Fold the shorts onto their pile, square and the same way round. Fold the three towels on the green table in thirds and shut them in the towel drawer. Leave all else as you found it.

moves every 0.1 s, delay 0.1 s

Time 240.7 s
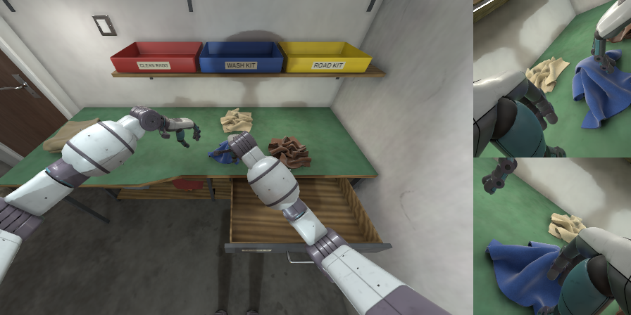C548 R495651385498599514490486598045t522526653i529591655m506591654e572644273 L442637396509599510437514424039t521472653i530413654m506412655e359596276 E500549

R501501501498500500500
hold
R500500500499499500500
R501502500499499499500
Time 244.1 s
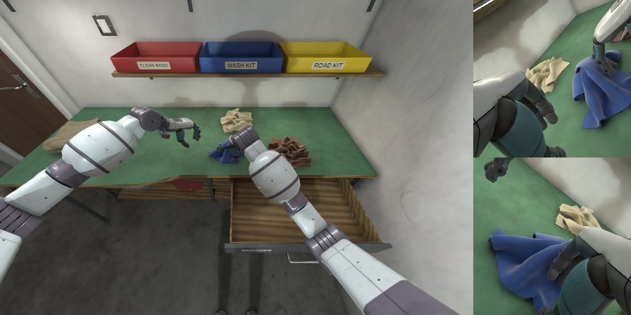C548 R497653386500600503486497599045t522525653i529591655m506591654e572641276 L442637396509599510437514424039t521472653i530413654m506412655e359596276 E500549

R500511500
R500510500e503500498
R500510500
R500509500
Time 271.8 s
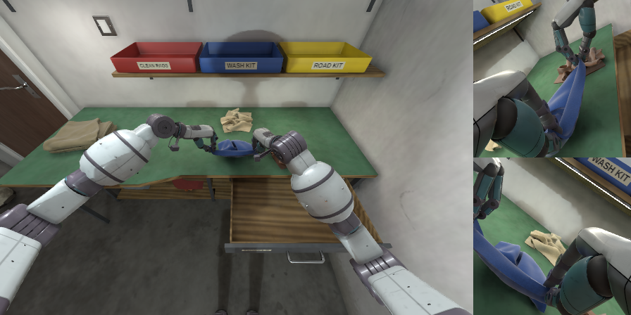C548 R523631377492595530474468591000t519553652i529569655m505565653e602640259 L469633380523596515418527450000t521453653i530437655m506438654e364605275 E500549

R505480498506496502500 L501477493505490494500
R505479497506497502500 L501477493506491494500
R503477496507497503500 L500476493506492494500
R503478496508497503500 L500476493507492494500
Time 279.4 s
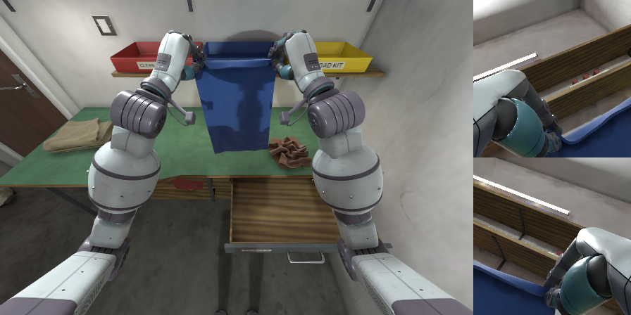C548 R527539378470531590491405529000t519552652i529568655m506565653e593639269 L471539377530531590490595470000t520452653i530437655m506438654e400637270 E500549

hold
hold
hold
hold
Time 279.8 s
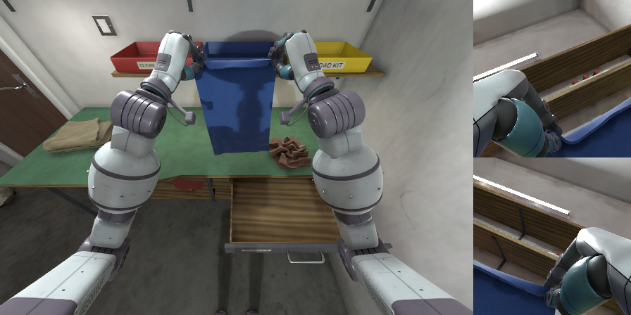C548 R527539378470531590491405529000t519552652i529568655m506565653e593639269 L471539377530531590490595470000t520452653i530437655m506438654e400637270 E500549

hold
hold
hold
hold
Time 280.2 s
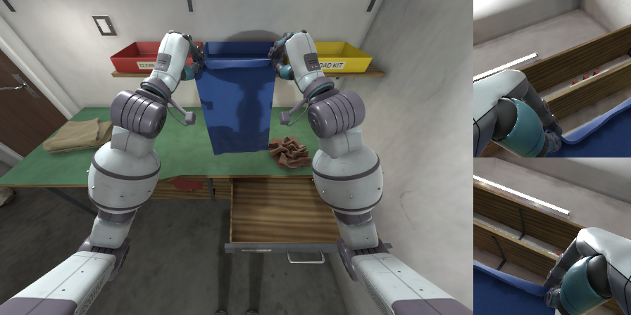C548 R527539378470531590491405529000t519552652i529568655m506565653e593639269 L471539377530531590490595470000t520452653i530437655m506438654e400637270 E500549

hold
hold
hold
hold
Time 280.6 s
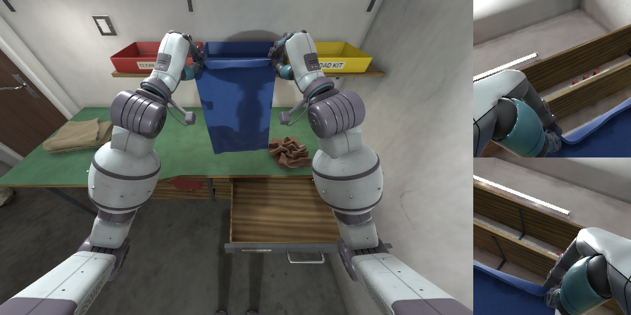C548 R527539378470531590491405529000t519552652i529568655m506565653e593639269 L471539377530531590490595470000t520452653i530437655m506438654e400637270 E500549

hold
hold
hold
hold
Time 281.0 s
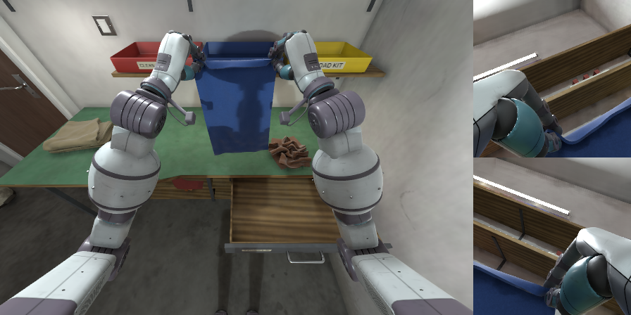C548 R527539378470531590491405529000t519552652i529568655m506565653e593639269 L471539377530531590490595470000t520453653i530437655m506438654e400637270 E500549

hold
hold
hold
hold
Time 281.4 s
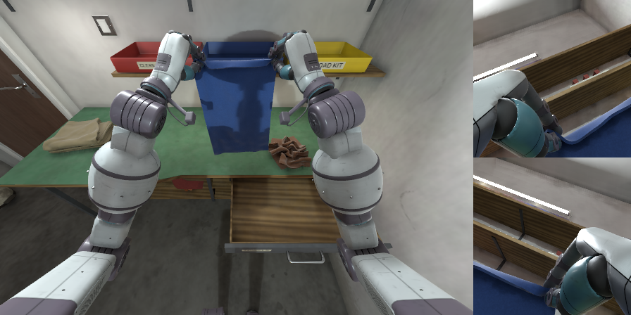C548 R527539378470531590491405529000t519552652i529568655m506565653e593639269 L471539377530531590490595470000t520453653i530437655m506438654e400637270 E500549

hold
B499500500
B490500500
B475500501
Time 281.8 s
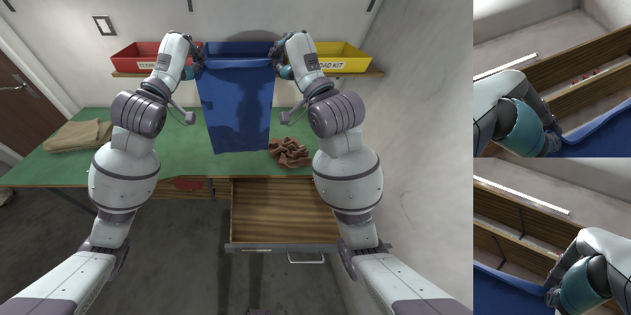C549 R527539377470531590491405529000t519552652i529568655m506565653e593639269 L471539377530531590490595470000t520453653i530437655m506438654e400637270 E500549

B460500501
B454500501
B457500501
B470500501
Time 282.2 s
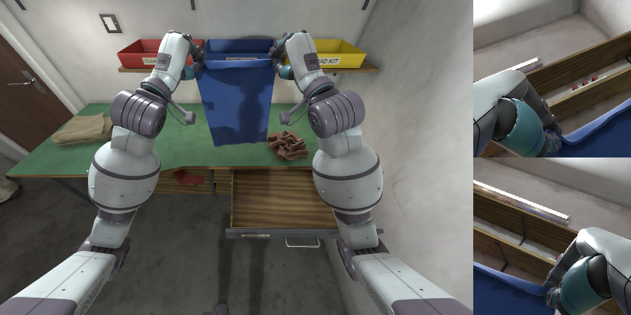C548 R527539378470530590491405529000t519552652i529568655m506565653e593639273 L471539377530531590490595471000t520453653i530437655m506438654e400637274 E500549

B487500501
L500506511
hold
hold
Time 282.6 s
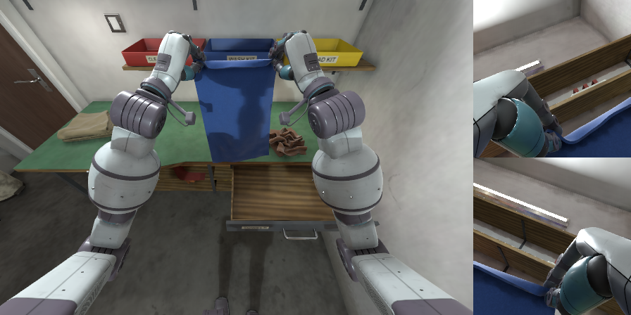C548 R527539377470531590491405530000t519552652i529568655m506565653e593639268 L471540377530531590490595470000t520453653i530437655m506438654e400637269 E500549

hold
hold
hold
hold
